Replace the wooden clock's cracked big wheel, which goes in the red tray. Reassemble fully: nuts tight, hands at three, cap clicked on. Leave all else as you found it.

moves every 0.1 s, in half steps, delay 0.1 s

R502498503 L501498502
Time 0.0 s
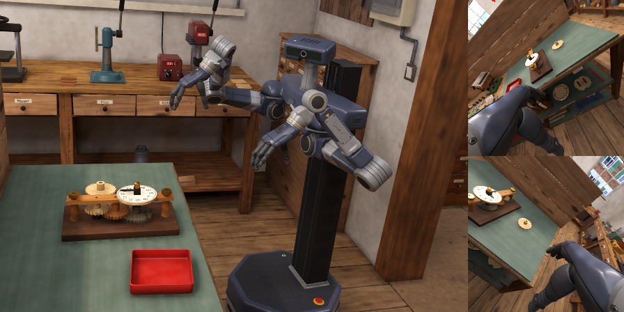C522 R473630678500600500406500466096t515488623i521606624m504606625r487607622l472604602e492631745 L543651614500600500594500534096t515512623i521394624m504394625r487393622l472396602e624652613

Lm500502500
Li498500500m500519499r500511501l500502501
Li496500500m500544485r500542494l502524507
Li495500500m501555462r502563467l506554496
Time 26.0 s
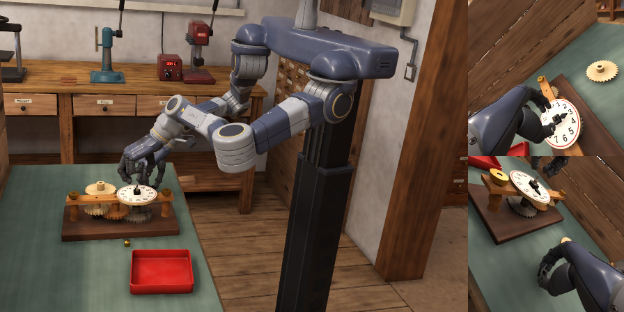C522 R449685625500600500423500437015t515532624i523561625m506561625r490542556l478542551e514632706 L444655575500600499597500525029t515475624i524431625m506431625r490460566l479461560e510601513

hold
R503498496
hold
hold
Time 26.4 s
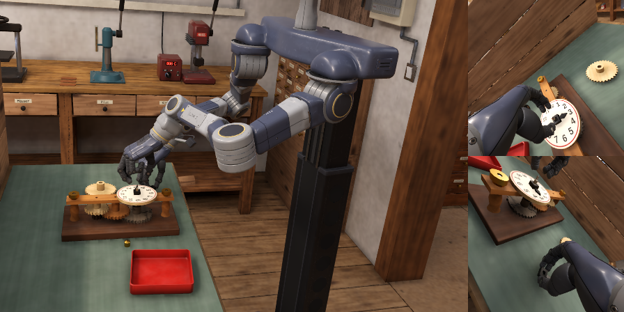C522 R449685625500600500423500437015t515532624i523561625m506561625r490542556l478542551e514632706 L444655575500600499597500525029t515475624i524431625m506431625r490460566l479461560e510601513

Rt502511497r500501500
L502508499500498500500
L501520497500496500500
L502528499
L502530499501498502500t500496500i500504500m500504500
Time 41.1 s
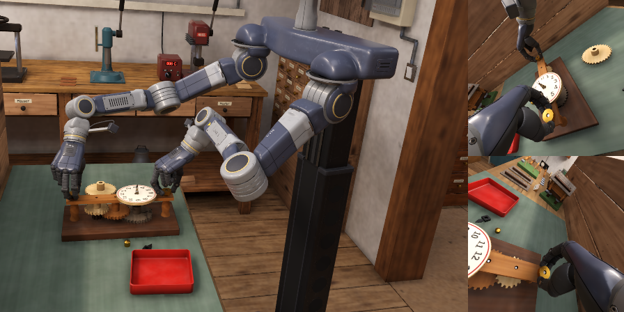C522 R403664564500600501510501401019t516530624i524563625m506565626r490543556l478542551e452611640 L465664580500600500585500553021t515471624i524435625m506436625r490458556l478458551e514622523

R502498499497472499500t499500500i500501500m500501500 L502498499500472500500t499500500i500499500m500499500r500501500
R500498500500506500500t499499500i500502500m500502500 L502498499500508500500t500501500i500498500m500498500
R501498502501542502500t499498500i500503500m500503500 L502498499500542500500t500502500i500497500m500497500e511482459
R503498501501564502500t499497500i500503500m500504500 L502498499500564500500t500503500i500496500m500496500
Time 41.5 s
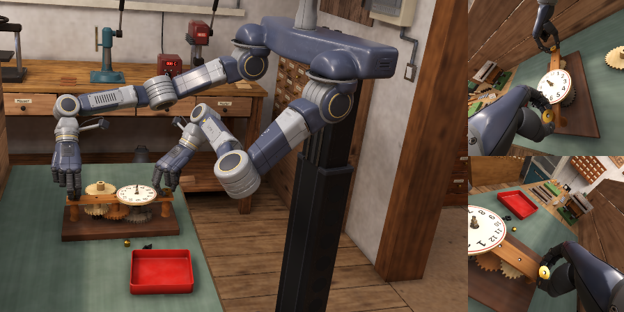C522 R403664564500600500520500402023t516527625i524565625m506567626r490543556l478542551e453612641 L465664580500600500579500561025t515473624i524434625m506434625r490459556l478458551e514622522

R504498500500578500500t500495500i500505500m500505500r500499502l500499502 L504498500500578500500i500498500e533468427
R506498499500586500500t500496500i499505500m500503500r500499504l501498505e529554539 L504498500500586500500i500499500m500497500r500500501l500500501
R505498497498588501500i500503500r500497505l500499504e543568505 L504498498500590500500t500501500i500499500r500500503l500501501
R504496498498592501500i500501500r500499506l500499502 L504500498500592500500t500501500r500501503l501502505
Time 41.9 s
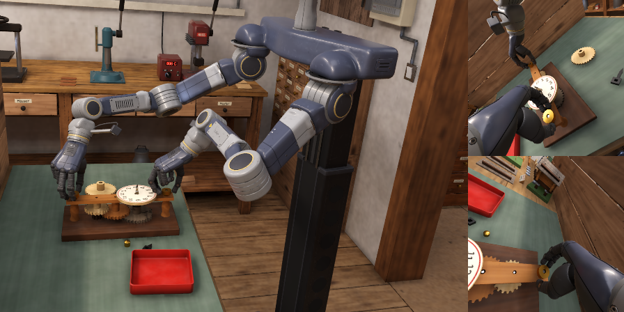C522 R403664564500600500462501407033t516523625i524571626m506571626r490541559l478540554e459624650 L465664580500600500600500506030t515476624i524431625m506430625r490459557l478458552e522614506

R502498499500590500500l500500502 L504500498502588499500t500501500r500501506l500501503
R502498499500580500500r500501503 L502500499502580499500t500501500l500501502e512432461
R502500499500572500500m501500499r500500502 L501498502502572499500r500500504l500500502
R503500501500570500500r500500502l500500502 L501498502502568499500r500500502
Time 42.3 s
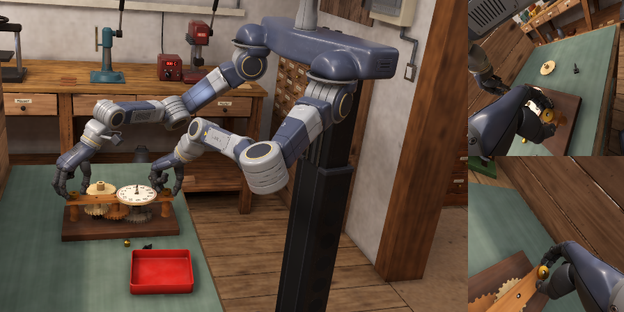C522 R403664564500600499415500447033t515523625i524571625m506571626r490541564l478540556e462628646 L466664580500600499584499446032t515476624i524430625m506430625r490460563l478460555e525600497

R503498501500568500500 L500498500501566502500r500500502
R503498501502564499500r500500501 L498498501501564502500r500500502l500500502
R503498501503564501500l501500501 L500498500500564500500
R503498501501564502500t500506500i500495500m500496500l501499502 L501498502502564499500t500495500i499504500m500505500l501501502e493542517
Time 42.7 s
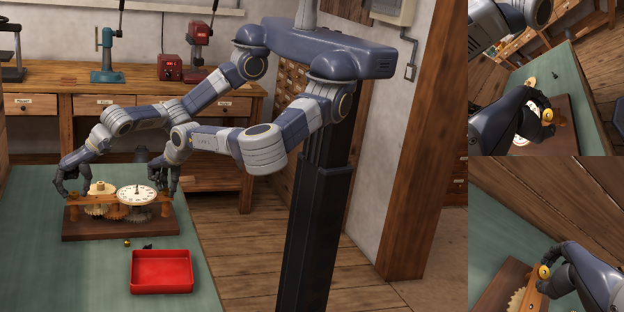C522 R403664564500600500400500494033t515523625i524571625m507571625r490541566l478540558e463627635 L465664579500600499549499413032t515477624i524430625m506429625r490460566l478460558e523596498

R502500499500566500500 L502498504502568499500
R503500501500560500500t499506500i500494500m500496500 L504500503500562500500i500505500m500505500
R503498501500534500500t499505500i500494500m500496500 L504500503501536502500t500496500i500499500m500499500
R504498503500510500500t500502500i500499500m499500500 Lt500499500m500499500
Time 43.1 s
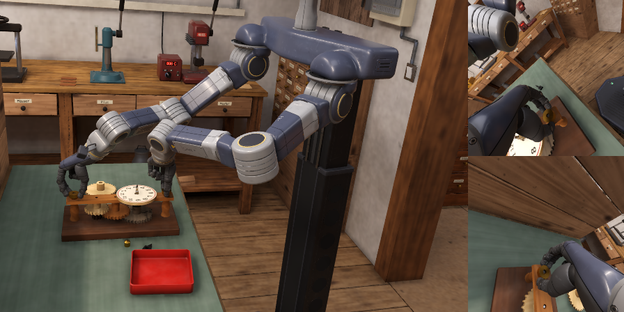C522 R403664564500600500407500538024t515528625i524566626m507568625r490540566l479539560e464622624 L465664580500600500506500400024t515472624i524434625m506433626r490460566l479461559e520602502

Rt501506498i499497499m500498499r500500499l500500499 Lt501495499i499503500m500504499r500500499
Rt502514496i498494498m500494498r500500497l500500498 Lt501488496i499508498m500508497r500500497l500500498
Rt502519493i498489496m500490496l501500497 Lt502481494i499511497m500511496
Rt501517494r500500497 Lt502483494i499508497r500500497l501500497
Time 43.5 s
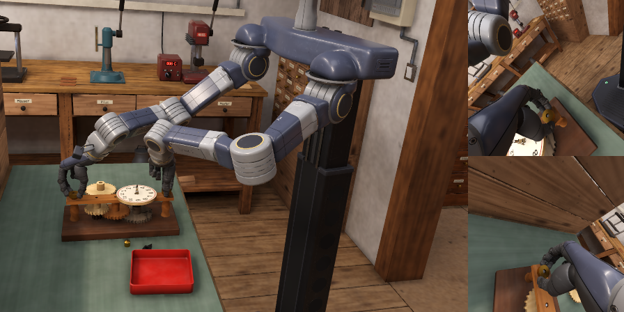C522 R403664564500600500408500539021t516531624i524566626m506567625r490540564l479539558e464622624 L465664580500600501505501400021t515471624i523435625m506434625r490460564l479461558e520603502

R501498502500480500500t501516495m499491497r500500497l501501497 L501498502500480500500t501484495i499507498m500509497r500500497
R501498502500450500500t501515496i499490498r500500497e493518548 L503498501500452500500t500491497i500504499m500506498r500500497l501499498e519484479
R502498504500436500500i499491498m500493498r500500497l500500498 L503498501498436501500t500491498r500500497l500500498
R502498504500434500500t501515496i499492498r500500497l500500498 L501498502498434501500r500500497l500500498
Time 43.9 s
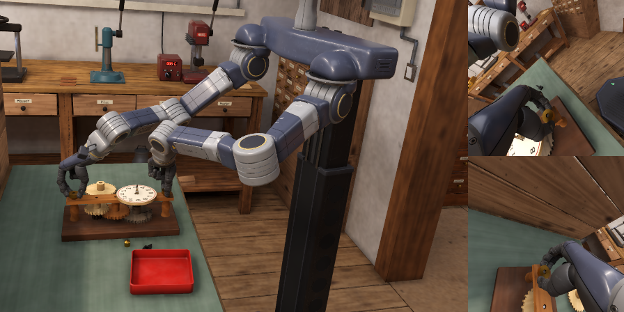C522 R403664564500600500401500516020t516530624i524564625m506566625r490540561l479540555e463625632 L465664580500600500528500404021t515470624i524435625m507434625r491460561l480460555e523599499

R501498502500434500500l500500498 L502500499500436500500t501490498l500500498e510482488
R501498502500434500500t500514496r500501497l500501498 L502500499502436499500i499504499r500499497l500499498
R501500502500434500500l500501498 L503500501500434500500
R501500502498432501500e494500541 L503500501500432500500
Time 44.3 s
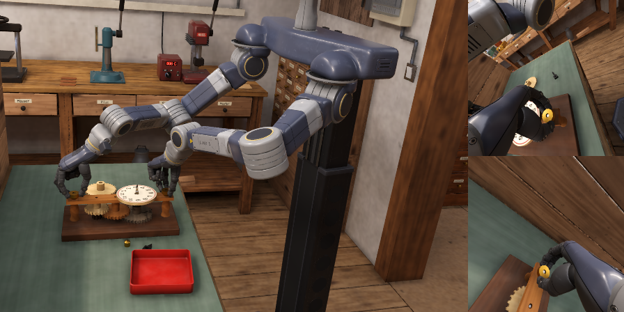C522 R403664564500600501405500468020t516530624i524564625m506566625r490541558l479540552e463629643 L465664580500600500569500428021t515470624i524435625m507434625r491460558l479460552e525597497

R501498502498430501500 L501500502500432500500r499499499l500499499
R501500502499424498500m500494498r499501499l500501499 L500500500500426500500t502489497i499505499m499508498
R501500502501416497500 L500498500500416500500t502487496m499508497r499499499
R501500502500412500500 L500498500500412500500r500498499l500499499
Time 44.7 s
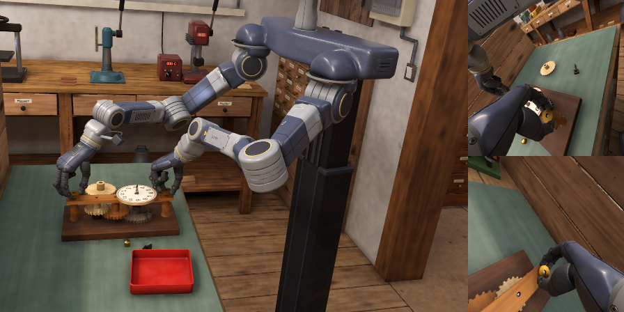C522 R403664564501600500436501423020t516530624i524564625m506566625r490542556l478541551e460626649 L465664580500600500596500473021t515470624i524435625m506434625r490459557l479459551e524611503

R500500500500410500500e471458483 L500500500498410501500e458548568
R500500500500410500500 L500500500498410501500
R500500500500416500500 L502498499500418500500e459530574
R502500499500426500500 L501498497500430500500
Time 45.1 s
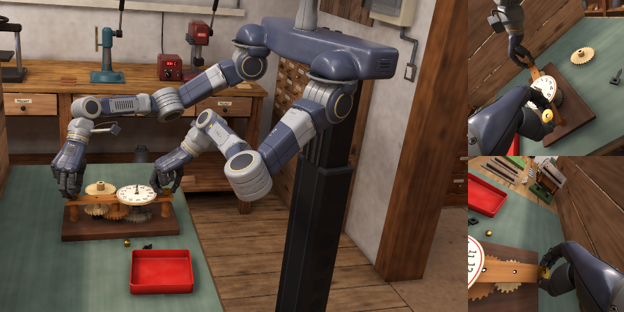C522 R403664565500600500497500400020t516530624i524564625m506566625r490542556l478541551e455616642 L465664581500600500592500538021t515470624i524435625m506434625r490457556l478458551e516620518

R504500498500442500500t499509498i499495499m500496499r500501500 L501500497497444499500t501492498i499503499m500505498
R504498498500464500500t499502500i500499500m500499500r500501500 L502498499499466498500t500498500i500501500m500501500
R504498498500492500500t499499500i500501500m500501500r500499500 L504498498500492500500t500501500i500499500m500499500
R504500500500524500500t499498500i500502500m500503500r500499500 L503498496500524500500t500502500i500497500m500498500
